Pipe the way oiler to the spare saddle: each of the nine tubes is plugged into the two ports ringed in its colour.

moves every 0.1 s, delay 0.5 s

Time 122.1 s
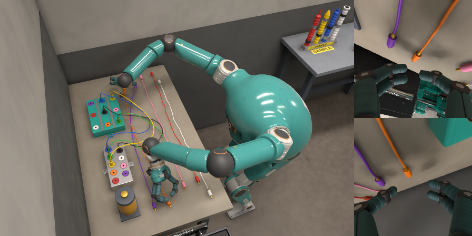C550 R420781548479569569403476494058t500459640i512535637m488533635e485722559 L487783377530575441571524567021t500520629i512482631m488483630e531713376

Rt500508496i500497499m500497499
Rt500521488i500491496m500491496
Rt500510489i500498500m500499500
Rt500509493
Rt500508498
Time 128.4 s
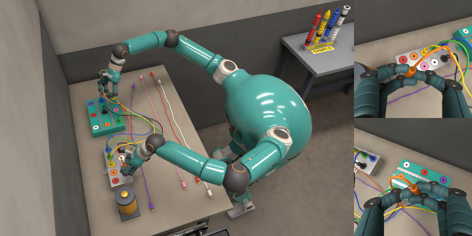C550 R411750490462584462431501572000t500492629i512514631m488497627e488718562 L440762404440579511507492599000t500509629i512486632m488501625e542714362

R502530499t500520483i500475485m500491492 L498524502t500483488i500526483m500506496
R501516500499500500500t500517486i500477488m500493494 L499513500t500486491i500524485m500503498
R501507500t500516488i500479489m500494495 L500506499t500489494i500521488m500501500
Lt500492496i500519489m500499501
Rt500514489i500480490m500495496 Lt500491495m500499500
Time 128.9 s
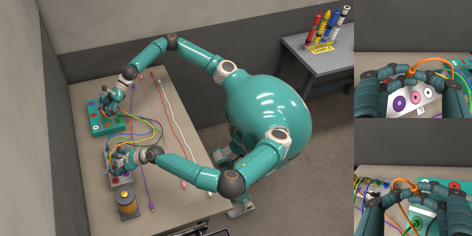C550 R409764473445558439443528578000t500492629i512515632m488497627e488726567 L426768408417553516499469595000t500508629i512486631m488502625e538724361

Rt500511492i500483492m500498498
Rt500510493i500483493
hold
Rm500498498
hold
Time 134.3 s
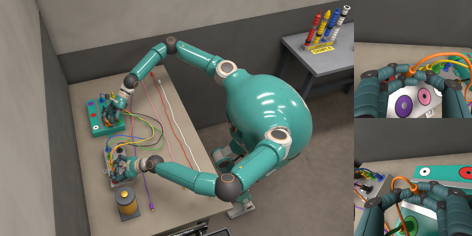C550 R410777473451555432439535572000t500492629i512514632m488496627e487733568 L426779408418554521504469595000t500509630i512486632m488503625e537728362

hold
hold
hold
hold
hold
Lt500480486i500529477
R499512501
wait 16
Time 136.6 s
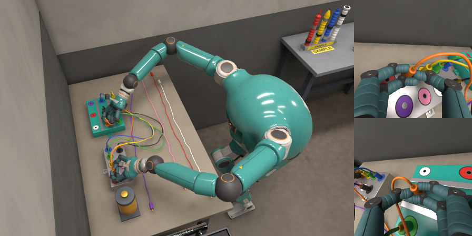C550 R410777473451555432439535572000t500492629i512514632m488496627e487733568 L426779408419554522505469595000t500509630i512487632m488503625e537728361

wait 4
Lt500480487i500529476
R499512502502499498500 L500514499499500497500
R499513502506497496500 L500514499498503493500
R500513503510496493500 L500514498497504489500
R501513503511500492500 L500514499496500487500t500477480i500526484
R500513503512503492500 L502514498496498488500
R500514504513500492500 L502516498497504492500
R500514505512496493500 L502518497499508496500
R500516505508493495500 L502518497500499497500e499499502
R500518505504494496500 L502519498499489497500e496488510
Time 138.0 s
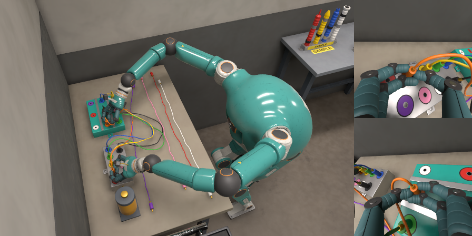C550 R410777473457563436438531572000t500492629i512515632m488496627e486733566 L426779408424561523505471596000t500509630i512487632m488503625e536724364

R501518505502503497500 L502516499499484497500e494487513
R501519504502512498500 L502514498500487496500e495491511
R501519504502516497500 L502512497499497493500
R502515504502514497500e501492498 L502507497498505491500
R502507504 L502501498498501490500
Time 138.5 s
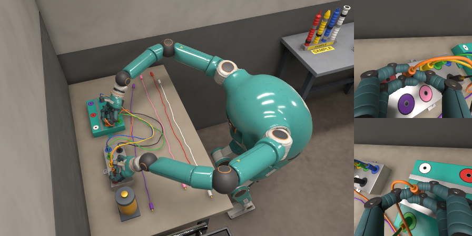C550 R410778473464575444437525573000t500492629i512515632m488496627e483730559 L426780408429567522504473596000t500508629i512486632m488503625e534723366

R501498503502500498500 L503498498498496491500
R501500504501495498500 L502501498498499495500
R500504504500493499500 L502504497499504498500
R500505504500491500500 L503506497500508499500
R500506504501491499500 L502507497500509499500
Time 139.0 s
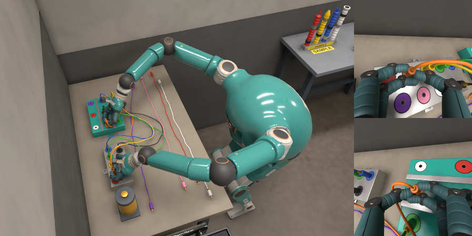C550 R410779473455575451452525584000t500492629i512515632m488496627e484727559 L426780408433573514494476597000t500508629i512486632m488503625e532718371

R500506504501494499500 L502507497
R500506504501498499500
hold
hold
R500505502t500521482i500476485
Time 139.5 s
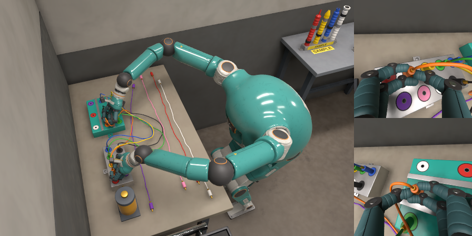C550 R411778473462575447442525578000t500492629i512515633m488496627e484728559 L426780408437576516498478598000t500508630i512486633m488503625e531720372

R500502502t500512490i500482490m500500497
R499500501t500498498i500495496m500514502
R498497501t500489501i500503498m500521503
Rt500488501i500504498m500518503
Rt500490501m500513503
Rt500496500i500502500m500509502
R500500499m500507501
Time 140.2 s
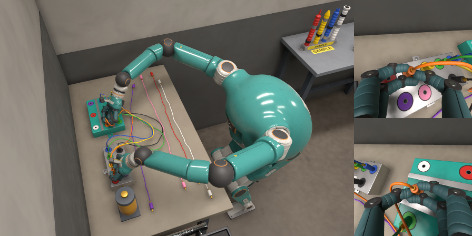C550 R411778473464576446440525576000t500492629i512515632m488497627e483729559 L426780408438576518501478598000t500508630i512486633m488503625e531721371

hold
Rm500502500
hold
Rm500499500
hold
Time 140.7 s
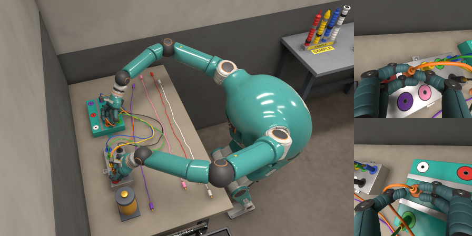C550 R410778473464576446440525576022t500480629i512518630m488519631e483729559 L426780408438576518501478598000t500508630i512486633m488503625e531721371

R499501500496503504500t500501500m500498499
R498501501492506507500m500498499
R498502502491506509500m500498499
R499503500491506508500m500498500
R500503499494503505500m500499501
Re501497501
Rm500499501
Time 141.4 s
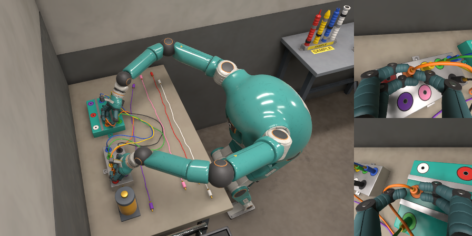C550 R410777473459573444441526577022t500480629i512518630m488520631e484729560 L426780408438576518501478598000t500508630i512486633m488503625e531721371

R500504499
hold
Rt500505500i500495500m500495500
hold
Ri500495500m500495500
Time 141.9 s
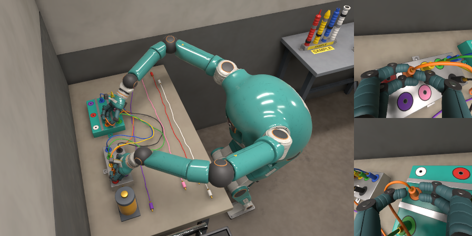C550 R409777474449562441444528578020t500481629i512518630m488518630e487729565 L426780408438576518501478598000t500508630i512486633m488503625e531721371

Rt500498500i500495500m500498500
Ri500495500m500501500
Ri500495500
Ri500495500
Rt500504499i500498499m500498499
Rt500509496i500495496m500494497
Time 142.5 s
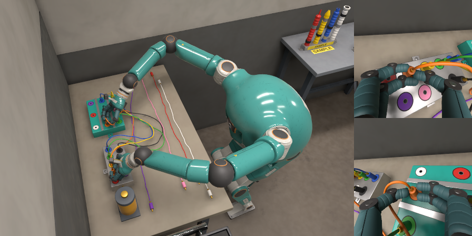C550 R409777474449562440444528578012t500484630i512513631m488514631e487729565 L426780408438576518501478598000t500508630i512486633m488503625e531721371

Rt500513493i500492494m500490495
Rt500512493i500491495m500490496
hold
Rt500512493
Ri500490494m500489495
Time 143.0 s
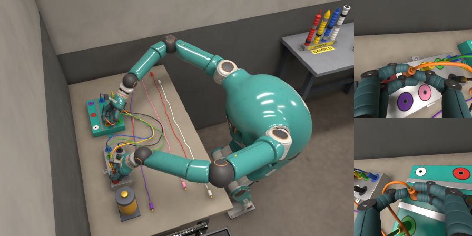C550 R409777474449562440444528578010t500484629i512509631m488513630e487729565 L426780408438576518501478598000t500508630i512486633m488503625e531721371

hold
hold
hold
hold
R500502499m500489495 L502505498t500484488i500521489m500505496
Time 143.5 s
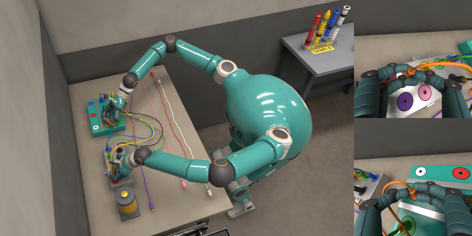C550 R409777474449562440444528578008t500486629i512508631m488513630e487729565 L426780408438576518501478598000t500508630i512486633m488503625e531721371

R500501499t500508496i500495496m500493497 L501503499t500495497i500507498m500502499
R499499500t500500499i500504499m500500499 L500501499t500501500i500499500m500499500
R498496501t500496501i500509500m500504501 L499498499500501499500t500502500i500498500m500498500
R498494501t500495501i500509501m500505501 L499495498t500503500i500497500m500496500
R499491502t500495501i500507501m500505501 L500490498t500504499i500496499m500494500
R502480505t500498500i500503500 L504479497t500509499i500493498m500483503
R506468509m500502500 L509469497499500499500i500497498m500484504
R510458513502499500500 L516461496497502497500t500505500i500501498m500487504e512476498
R513456516506498499500 L522459495494504493500
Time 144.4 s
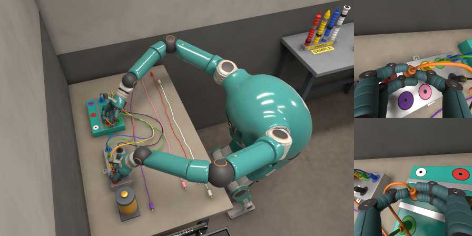C550 R409776474449562440444528578014t500484629i512514630m488515630e487729565 L427780408439577518502478598000t500510630i512484634m488502625e531721371

R519463525514494497500 L533469493490507489500
R524476533520491496500m500499500 L542482492487510486500
R527490539523490496500 L547495491486510484500i500501500
R528501541524490495500e512489510 L549502491485510483500
R529506542524489495500 L549507491485510483500t500499500
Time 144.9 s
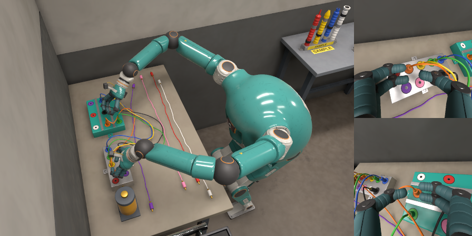C550 R412761479450564441443527578021t500481629i512518631m488519631e490725569 L432765406441579517503481598020t500519629i512480631m488484629e535714370

R529507542524489495500 L549507491485510484500
R529509542524490495500 L549508491485510484500e511489498
R529510541524490495500 L549509491485510483500e508494497
R529512541524489495500 L549511492486510483500e505500495
R529514541524489496500 L549512491486510483500
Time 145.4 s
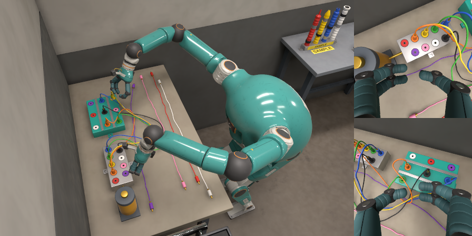C550 R426753498463585462431502573021t500481629i512518631m488518631e496718575 L456759401467594503518503598021t500520629i512482631m488483630e542704368

R529515540524490496500 L549513492485511484500
R529516540524490495500 L548514492485511484500
R528517539524490495500 L547515492485510484500
R528519539523490495500 L548516492485509483500e500497503
R528519539523489495500 L548516492486510483500e498498504
